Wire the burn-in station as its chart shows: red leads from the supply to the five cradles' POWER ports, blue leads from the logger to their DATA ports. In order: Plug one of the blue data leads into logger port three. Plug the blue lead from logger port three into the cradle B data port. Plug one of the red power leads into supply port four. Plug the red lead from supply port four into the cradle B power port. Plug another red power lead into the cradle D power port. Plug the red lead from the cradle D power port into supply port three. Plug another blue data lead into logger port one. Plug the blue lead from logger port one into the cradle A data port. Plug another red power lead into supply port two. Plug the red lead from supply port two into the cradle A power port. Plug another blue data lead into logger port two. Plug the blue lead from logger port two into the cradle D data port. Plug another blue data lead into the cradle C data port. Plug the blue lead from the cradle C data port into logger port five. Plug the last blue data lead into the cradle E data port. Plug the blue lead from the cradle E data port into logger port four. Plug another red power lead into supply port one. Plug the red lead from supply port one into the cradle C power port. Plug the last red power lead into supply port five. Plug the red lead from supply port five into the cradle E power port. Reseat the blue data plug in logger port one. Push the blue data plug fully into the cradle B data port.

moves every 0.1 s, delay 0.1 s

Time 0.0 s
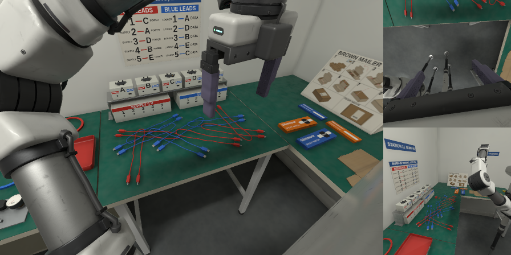C541 R522539312500600500586500551110e444525297 E469541

hold
R500498500
R500492500e500492500
R500483500e500483500
R500476500e500477500
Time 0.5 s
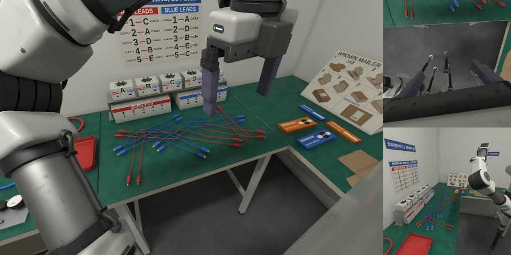C541 R522538312500600500586500551110e444525297 E469541

R500473500e502475499
R500476500e501477500
R500477500e501478500
R500480500e500479500
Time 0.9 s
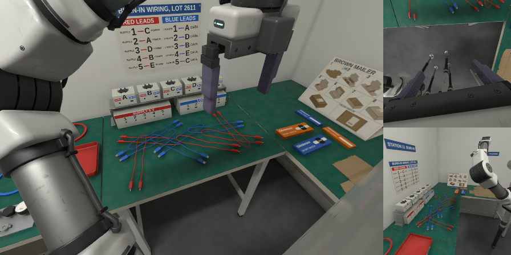C541 R521537312500600500586500551110e444526297 E469541

R500479500e500479500
R500480500e499479500
R500484500e498481501
R500492500e498488501
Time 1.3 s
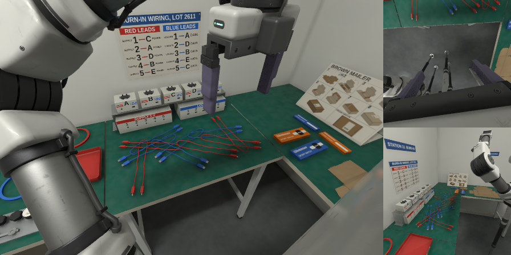C541 R522538312500600500586500551110e444526297 E469541

hold
hold
hold
hold
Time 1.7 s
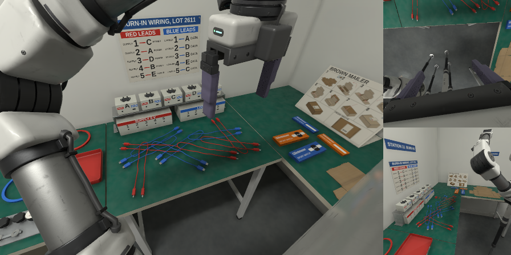C541 R521539312500600500586500551110e444525297 E469541

hold
R500500500 B501498499
B502493498
B505487496
B507481494
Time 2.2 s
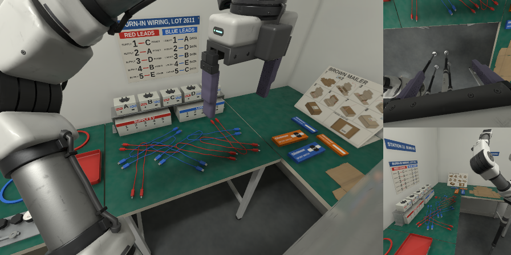C541 R522539312500600500586499551110e444525297 E469541

B509476491
B510471490
B512467489
B513463488
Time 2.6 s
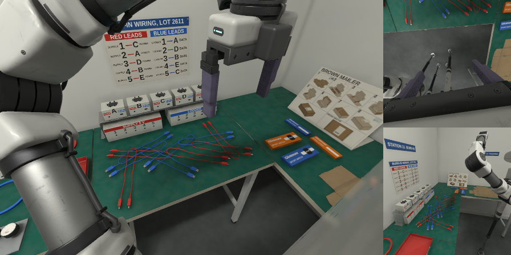C541 R522539312500600500586499551110e442525296 E469541

B514460486
B515458486
B515457485
B515457485
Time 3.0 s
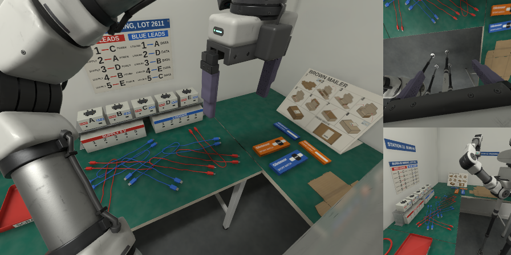C541 R522539312500600500586500551110e442525295 E469541

B515457485
B515458486
B514460487
B513464488
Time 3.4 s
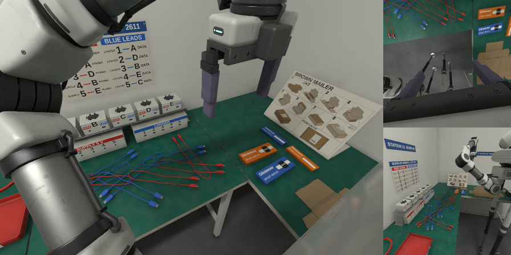C541 R522539312500600500586500551110e442525295 E469541

B511468489
B510472490
B509476492
B507481494
